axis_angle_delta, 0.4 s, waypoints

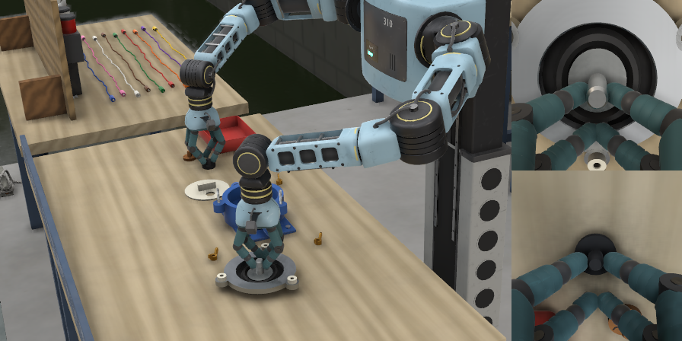R 469 -300 25, 0 0 -100, 100 0 0, 10, tips 19 -14 131, 19 12 131, -19 8 132, -19 -6 132. L 529 253 37, 0 0 -100, 87 -50 0, 8, tips 19 12 130, 19 -12 130, -19 -5 130, -19 4 130. Base. Camera 1001 1622 907, -30 -86 -42, -93 35 -6

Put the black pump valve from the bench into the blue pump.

right position: 0.0 0.0 0.0; gripper: 0.0; thumb: 0.0 1.4 -0.6; index: 0.0 -2.1 -0.9; middle: 0.0 -1.9 -1.1; ring: 0.0 2.0 -1.2
left position: 0.0 0.0 0.1; rotation: 0.12 -0.75 0.65 0.1; gripper: 0.0; thumb: 0.0 -2.0 -1.0; index: 0.0 3.5 -2.5; middle: 0.0 3.2 -2.4; ring: 0.0 -3.2 -2.5
base: 0.0 0.0 0.0
